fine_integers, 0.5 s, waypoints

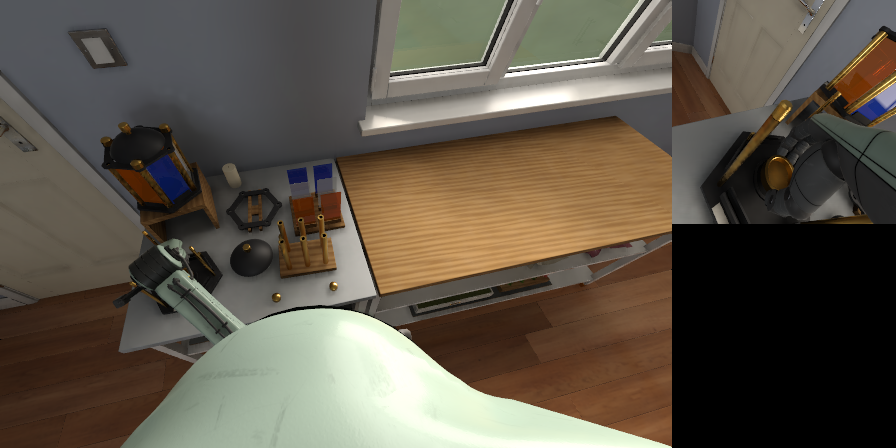R 501 363 789, 0 0 -100, 90 44 0, 51, tips 20 20 149, 31 90 150, 8 90 150, -14 51 67. Base. Camera 101 -13 1509, 56 -10 -82, -18 -98 0
50125,36333,78907,16601,26618,17,5130,2031,1953,14854,3133,9011,14979,804,8976,14952,-1410,5145,6725,0,0,0

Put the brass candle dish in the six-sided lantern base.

50167,36282,77796,16552,26618,38,3628,2100,3014,14728,3066,8424,14889,799,8524,14854,-1362,5107,6747,3,0,0
